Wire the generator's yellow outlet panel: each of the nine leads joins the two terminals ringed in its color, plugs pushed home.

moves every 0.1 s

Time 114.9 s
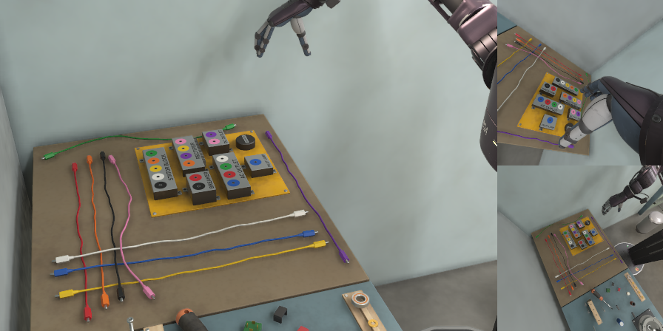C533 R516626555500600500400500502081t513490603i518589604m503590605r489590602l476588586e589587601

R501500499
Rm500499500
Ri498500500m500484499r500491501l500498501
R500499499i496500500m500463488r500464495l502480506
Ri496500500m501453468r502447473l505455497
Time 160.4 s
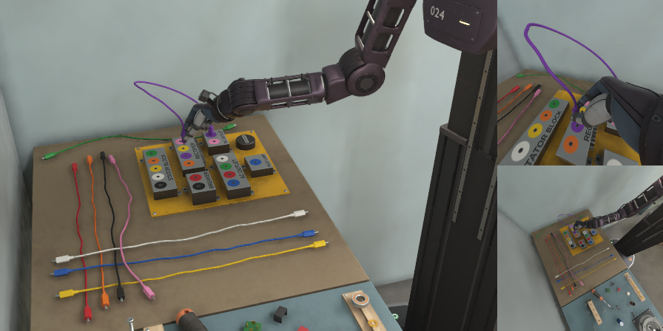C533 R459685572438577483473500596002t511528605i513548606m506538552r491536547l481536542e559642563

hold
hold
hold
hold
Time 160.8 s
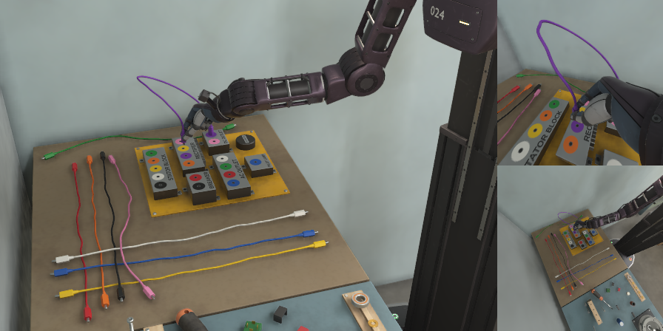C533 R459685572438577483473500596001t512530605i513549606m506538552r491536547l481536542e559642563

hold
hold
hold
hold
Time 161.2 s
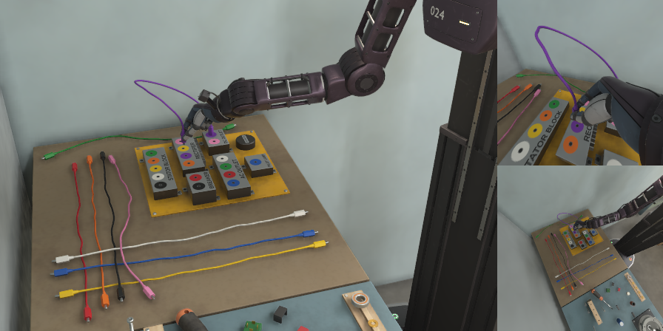C533 R459685572438577483473500596001t512530605i513549606m506538552r491536547l481536542e559642563

hold
R501504499500500499500
R502508499499500497500
R502513500499500496500t502513496i502486495
R501515500499500496500
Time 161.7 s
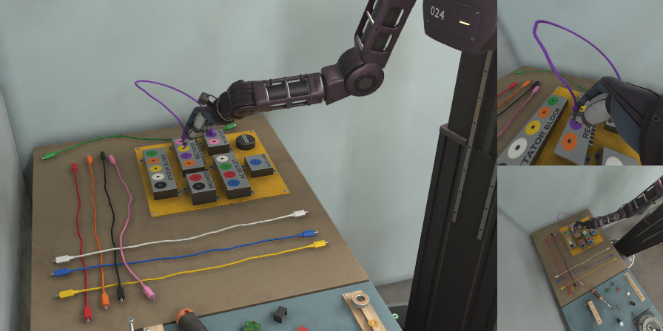C533 R460688572441579482473502596001t512530605i513549606m506538552r491536547l481536542e559642563

R501513500
R501510499
R501507499
R501506499
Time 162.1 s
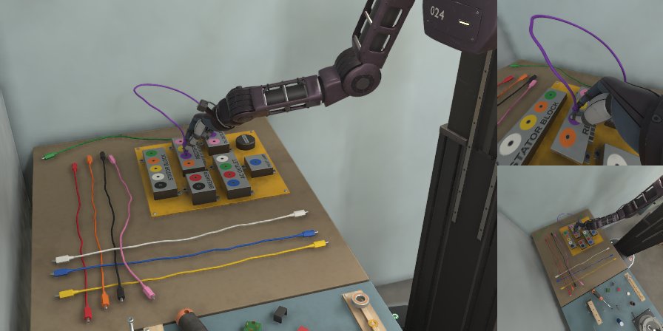C533 R460693572442580482473502596002t513529605i513549606m506538552r491536547l481536542e557641562

R501504499
R501504499
Rt501516494i503484494
Rt501518492i503482492
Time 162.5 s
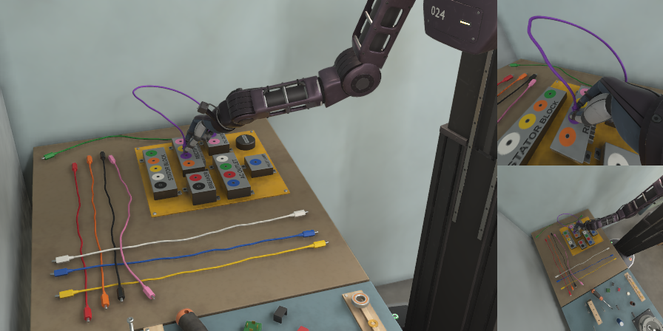C533 R460693572442580482473502596001t514529605i513549606m506538552r491536547l481536542e557641562

Rt501521491i504479491
Rt501523490i503477489
Rt501525489i502475488
Rt502526488i505475487
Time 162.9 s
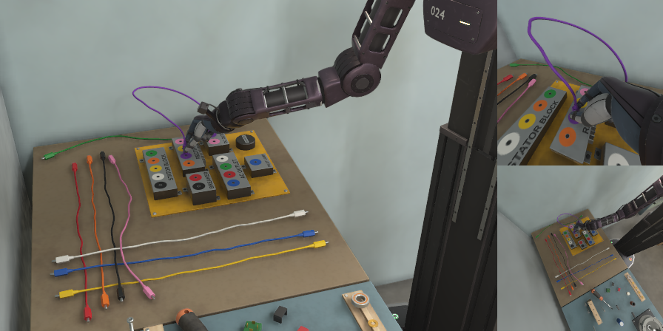C533 R460694572442580482473502596001t514530605i513548606m506538552r491536547l481536542e557641562

hold
R501503499
hold
R501502498
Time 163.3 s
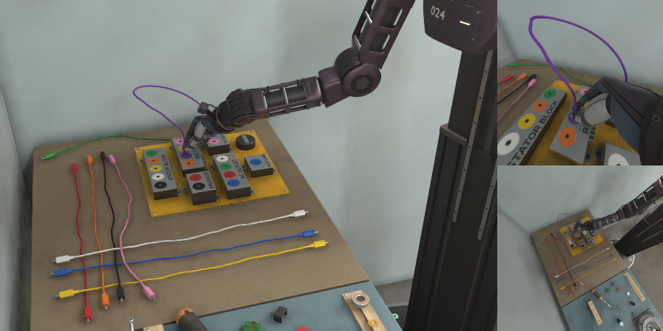C533 R460694572442579482473502596001t514530605i514548606m506538552r491536547l481536542e557641562

R501500497
R501499496
R502498495
hold
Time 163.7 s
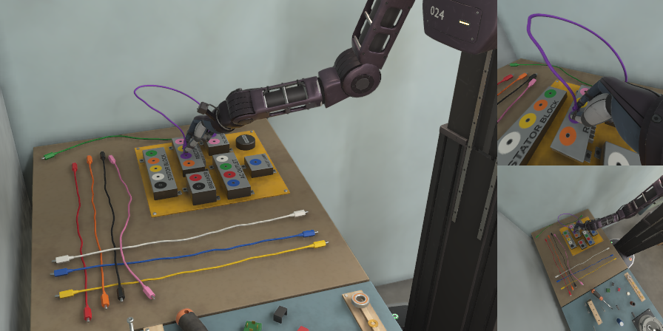C533 R460693571442580482473502596001t513530605i514548606m506538552r491536547l481536542e557641561

hold
hold
hold
hold
